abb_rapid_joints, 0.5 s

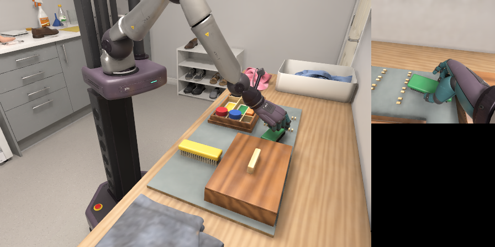R joints -16 55 16 94 -24 -13 45, 565 360 884, -10 51 -86, 98 19 0, 41, tips 15 8 124, 15 85 125, 6 44 74, -10 40 66, -21 39 59. Torso joints 730. Base. Camera 963 -409 1359, -66 55 -51, 64 77 0
MoveAbsJ [-16.2,55.4,15.9,93.9,-23.5,-12.8,45.2], vmax, fine, tool0;
g_MoveTo 40.9;
Set_thumb [14.8,8.5,124.1];
Set_index [14.9,85.1,125.2];
Set_middle [5.7,43.8,73.8];
Set_ring [-9.8,40.3,66.2];
Set_little [-21.2,39.0,59.5];
Set_torso [730.4];
Set_base [0.0,0.0,0.0];

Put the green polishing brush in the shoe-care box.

MoveAbsJ [-17.3,58.6,14.5,92.6,-22.8,-15.0,44.5], vmax, fine, tool0;
Set_thumb [15.0,8.2,124.1];
Set_index [14.9,85.3,125.2];
Set_middle [5.7,43.9,73.8];
Set_ring [-9.8,40.4,65.9];
Set_little [-21.0,38.9,59.5];
Set_base [0.0,-0.1,0.0];
